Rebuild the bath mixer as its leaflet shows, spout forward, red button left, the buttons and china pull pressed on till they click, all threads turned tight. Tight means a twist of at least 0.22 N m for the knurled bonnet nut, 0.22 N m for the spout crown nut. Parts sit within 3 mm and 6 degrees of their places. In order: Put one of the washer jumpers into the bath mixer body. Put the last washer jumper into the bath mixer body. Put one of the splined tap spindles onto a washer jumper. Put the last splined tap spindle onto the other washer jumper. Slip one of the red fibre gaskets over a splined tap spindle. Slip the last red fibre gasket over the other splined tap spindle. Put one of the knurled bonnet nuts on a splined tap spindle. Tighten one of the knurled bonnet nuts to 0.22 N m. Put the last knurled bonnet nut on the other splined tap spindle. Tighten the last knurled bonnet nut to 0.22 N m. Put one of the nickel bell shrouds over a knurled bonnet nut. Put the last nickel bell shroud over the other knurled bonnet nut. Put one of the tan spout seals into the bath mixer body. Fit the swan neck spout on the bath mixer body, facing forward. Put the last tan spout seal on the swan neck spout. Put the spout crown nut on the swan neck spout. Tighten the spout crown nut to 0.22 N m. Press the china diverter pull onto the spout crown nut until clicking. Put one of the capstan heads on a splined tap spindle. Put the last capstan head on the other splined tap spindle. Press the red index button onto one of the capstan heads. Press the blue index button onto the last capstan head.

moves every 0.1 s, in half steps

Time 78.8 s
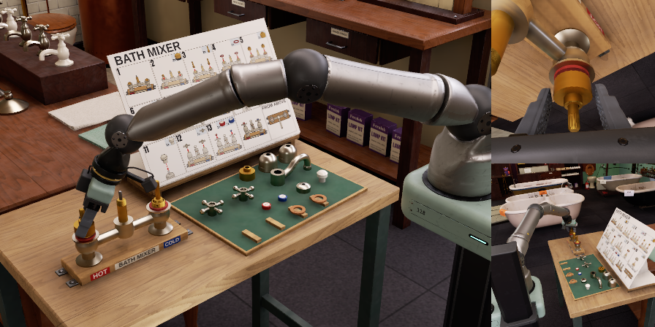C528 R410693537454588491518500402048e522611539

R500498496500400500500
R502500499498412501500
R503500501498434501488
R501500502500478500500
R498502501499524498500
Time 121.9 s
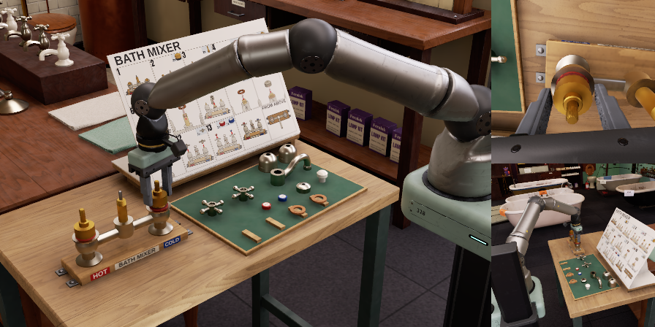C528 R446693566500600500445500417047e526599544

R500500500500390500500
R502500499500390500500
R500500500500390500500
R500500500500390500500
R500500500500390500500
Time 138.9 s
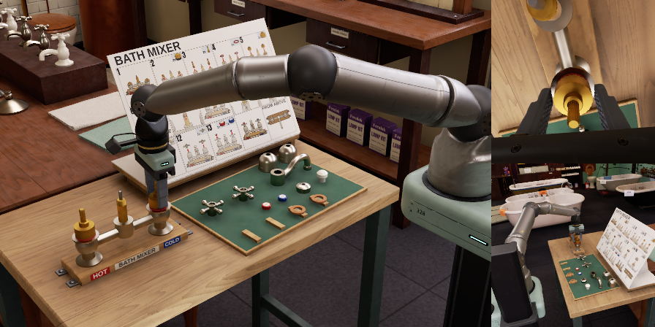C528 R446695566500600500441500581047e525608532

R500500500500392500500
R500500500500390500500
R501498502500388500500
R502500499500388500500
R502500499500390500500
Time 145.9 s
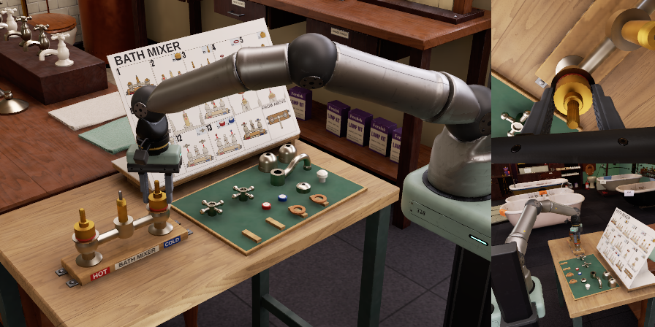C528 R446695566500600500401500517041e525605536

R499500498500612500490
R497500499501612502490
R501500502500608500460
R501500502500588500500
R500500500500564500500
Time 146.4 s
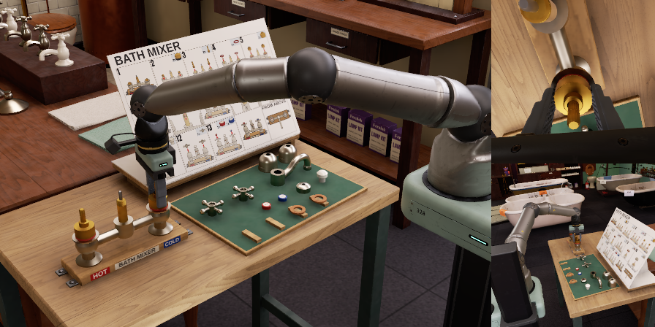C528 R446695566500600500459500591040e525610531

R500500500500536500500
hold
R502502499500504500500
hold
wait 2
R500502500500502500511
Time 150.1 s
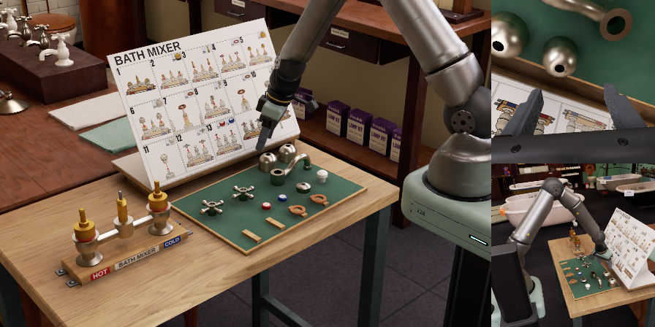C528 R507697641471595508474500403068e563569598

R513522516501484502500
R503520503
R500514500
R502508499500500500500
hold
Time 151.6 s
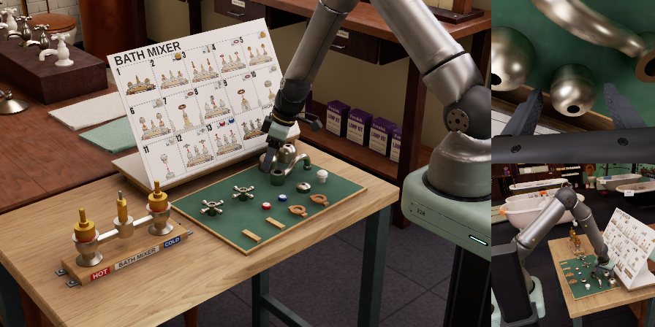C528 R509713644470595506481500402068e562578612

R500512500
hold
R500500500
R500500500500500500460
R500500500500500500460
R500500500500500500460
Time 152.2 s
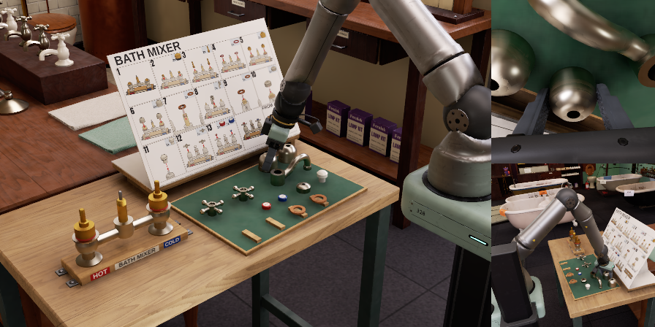C528 R509714644470595506481500402051e562579613

R500500500500500500490
R500500500500500500490
R500500500500500500490
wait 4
R497480497
R489460489
R471452468500498500500
R451454446500496500500
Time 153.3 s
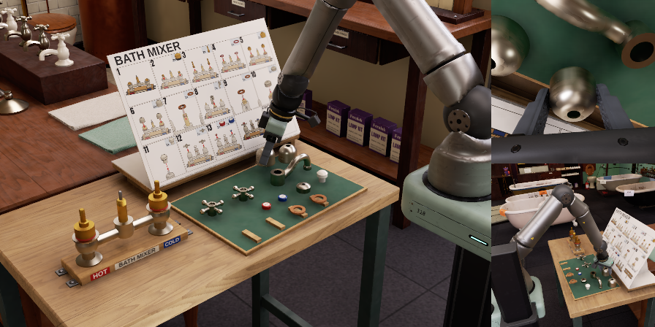C528 R506707640470595505482500402051e561575607

R440458433
R436462428500498500500
R434466429500496500500
R434466429500496500500
R436466428500496500500
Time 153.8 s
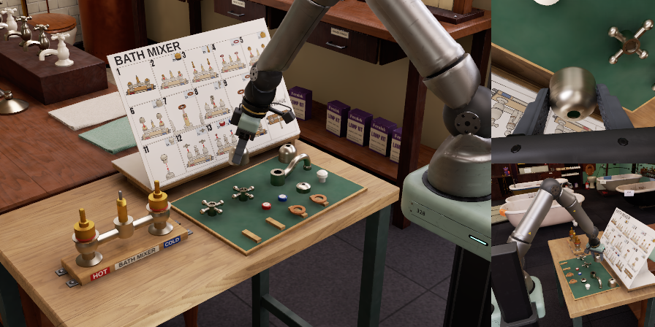C528 R488696621470595504485500401051e553570587

R434464429
R433464427500496500500
R433464427
R436466428501496502500
R436466428
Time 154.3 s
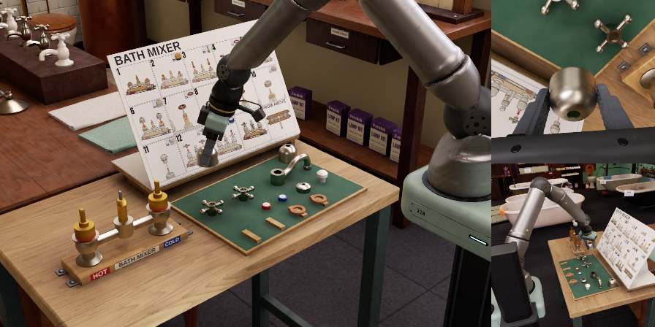C528 R469686601469595504489500401051e548570569

R434464429500496500500e482512443
R434464429500496500500e481514445
R434466429
R436466428500496500500
R435472426
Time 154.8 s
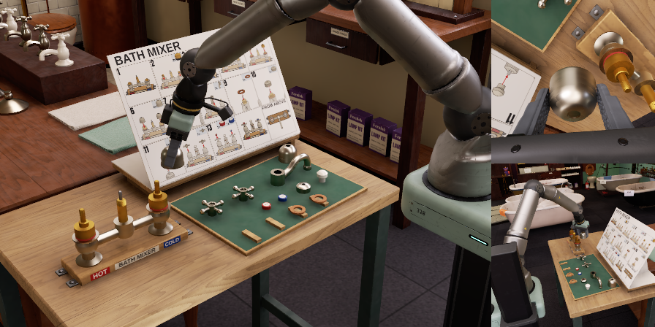C528 R451677581470595503492500400051e542574555

R433476427501496502500
R430482424
R430486424500496500500
R430492424500496500500
R432494423499496503500
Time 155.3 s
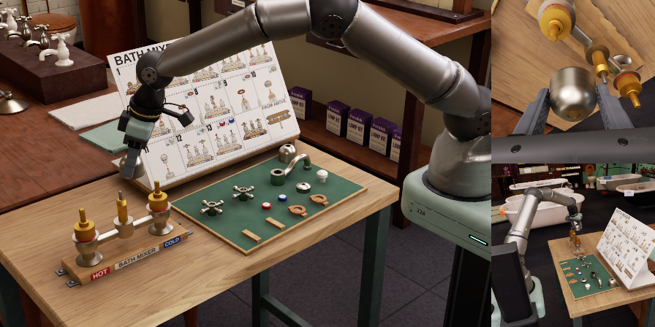C528 R431672560470595502495500400051e533586546

R432498423499496503500
R432504425500496500500
R438512434
R443518441499498503500
R457530455499496503500
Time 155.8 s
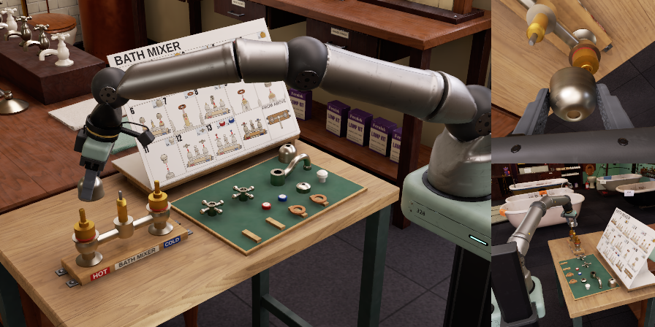C528 R413674541469595501498500400051e521611542

R477550474
R490550491
R497534497
R500520500
R502512499
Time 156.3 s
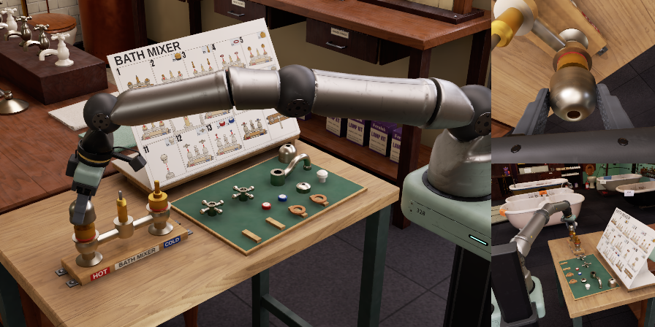C528 R410685538469595500499500400051e518621543

R499506498
hold
hold
hold
hold
R501504502
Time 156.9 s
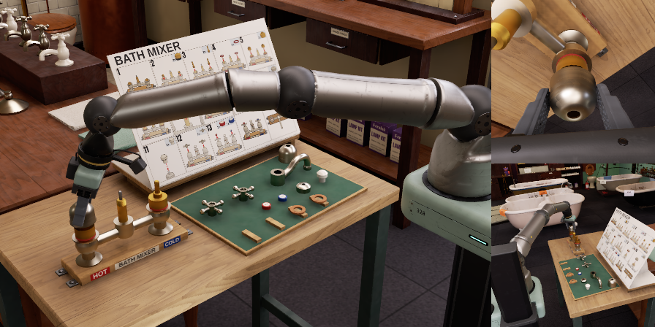C528 R410686537469595500499500400051e518622543

R503508501
R502510499
R499510498
R500512500
R501510502
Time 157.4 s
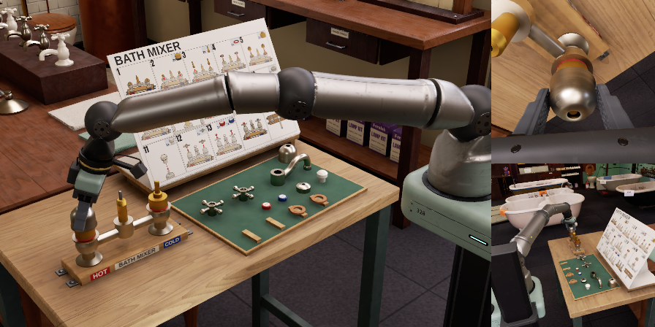C528 R410689537469595500499500400051e518622542

R500508500
R500510500
R500512500
R500510500
R500510500
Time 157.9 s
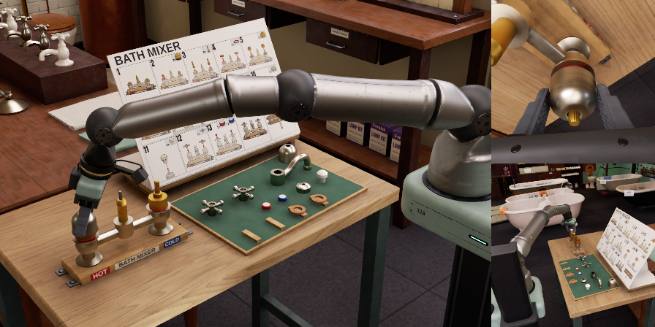C528 R410692537469595500499500400051e518624542

R500510500
R500510500
R500510500
R500508500
hold
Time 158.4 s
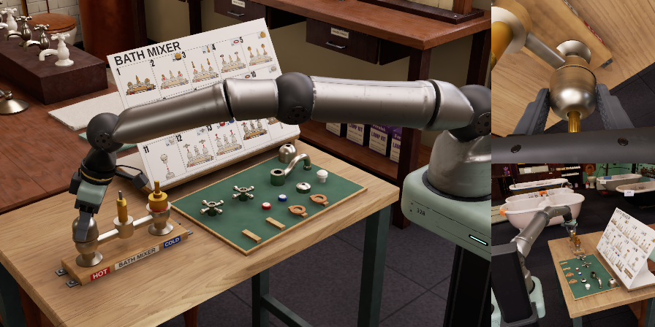C528 R410695538469595500499500400051e518625542

hold
R500500500500500500511
hold
hold
hold
R500494500
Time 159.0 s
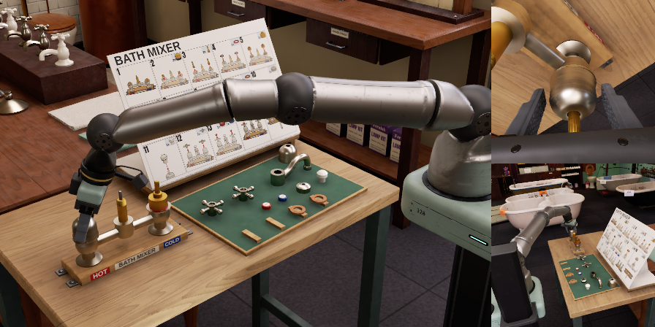C528 R410695537469595500499500400062e518625542

R500476500
R503454501
R504428505
R511414513499502498506
R534436538499504496500
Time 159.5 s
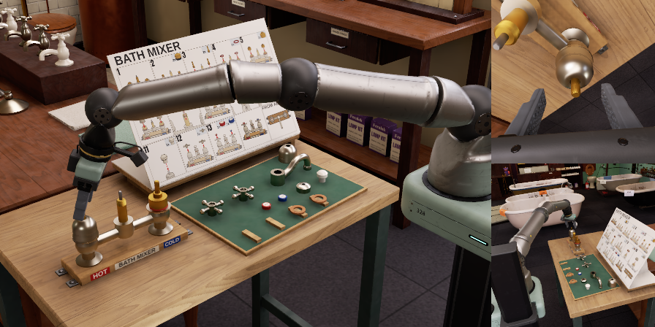C528 R412680539469595500498500400062e520616543

R555468560500504496500
R569486572500504496500e541402501
R573494577500504494500e539418511
R573500579502506493500
R574506581501506491500
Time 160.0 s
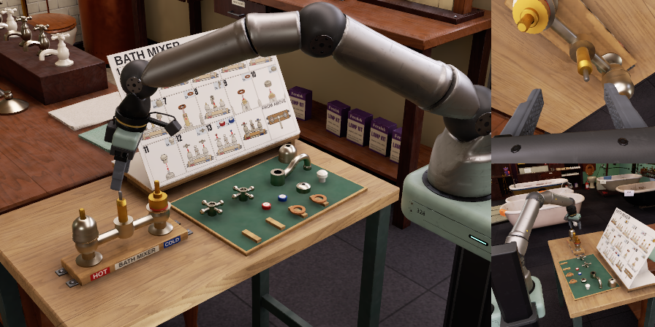C528 R430676558474596501494500400068e531591545

R573506579499504492500
R573506579500504494500
R573510579500506494500
R573512577500506494500
R571516578500506494500
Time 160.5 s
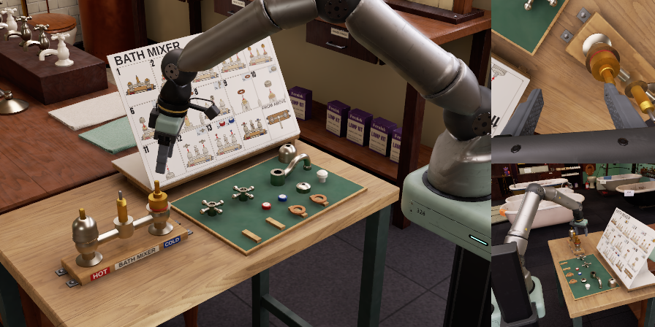C528 R451678580479598502489499401068e539578554

R573518577499506492500
R573518577499504492500
R573518579500504494500
R573520577500506494500
R571520578500506494500
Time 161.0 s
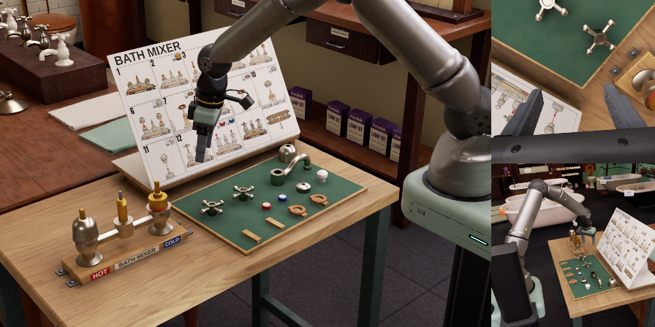C528 R471683601485599502484499401068e544573565

R573518577500504494500
R573518577500504494500
R572518575500506494500
R573520577500506494500
R573520577500504494500e506504538
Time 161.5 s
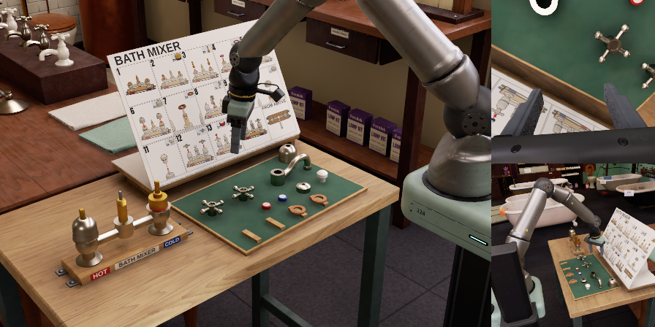C528 R492689623491600502480500402068e548571577

R573520577500504494500
R571518578500506494500
R573518577498506494500
R572520575498504494500
R572520575500504494500
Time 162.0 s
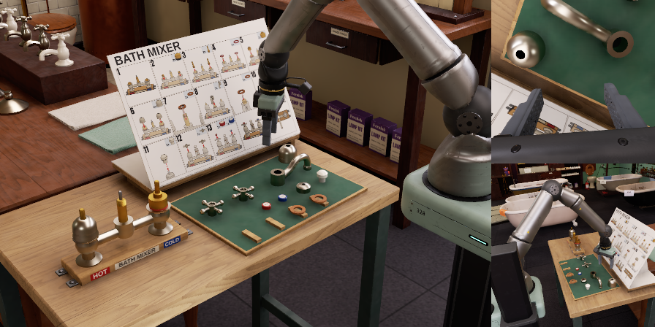C528 R512694644496600500475499403068e551573590

R563520568500504494500
R549522554498504494500
R529524532
R511524511
R500518500
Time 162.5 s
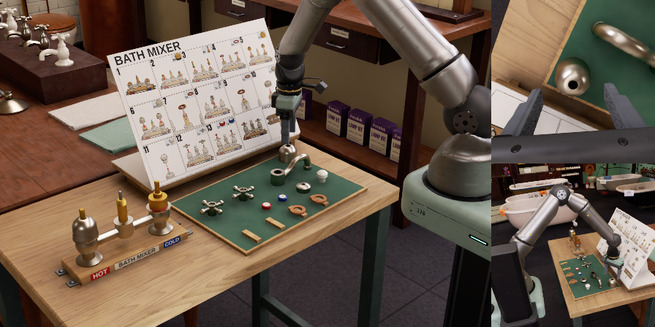C528 R524701656500600499473499404068e552578599

R500510500
R500504500
hold
hold
hold
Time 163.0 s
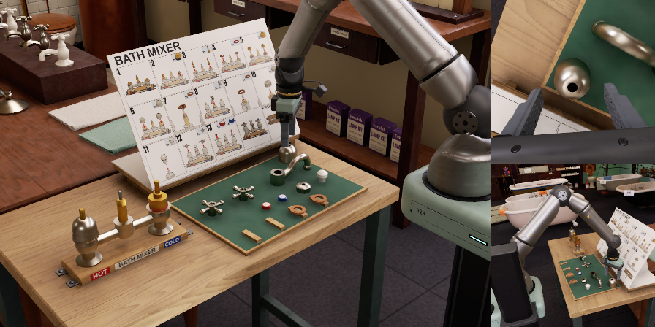C528 R524702656500600499473499404068e551578600

R500512500
R501526502
R501530502
R500528500
R498528501
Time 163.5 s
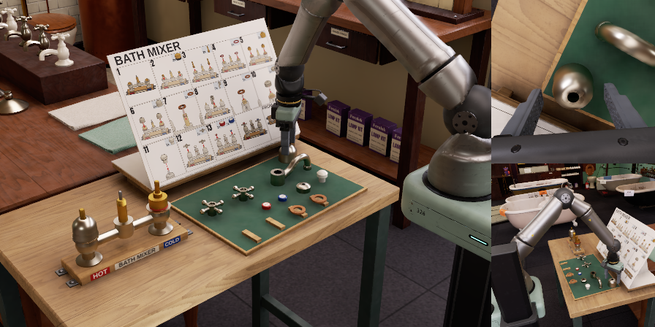C528 R524709656500600499473499404068e549582602

R498530501
R500526500
R502522499
R500512500
hold
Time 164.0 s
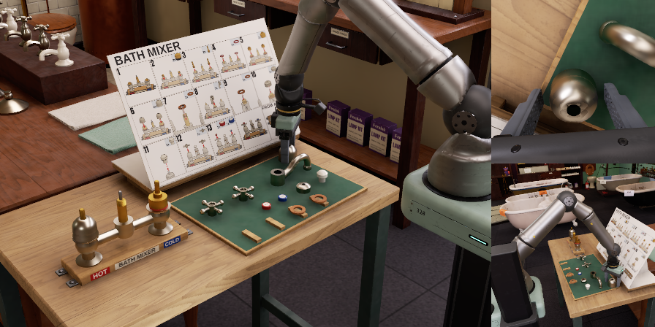C528 R523714656500600499473499404068e548586605

hold
R500500500502500499460
R500500500502500499460
R500500500500500500460
R500500500500500500490
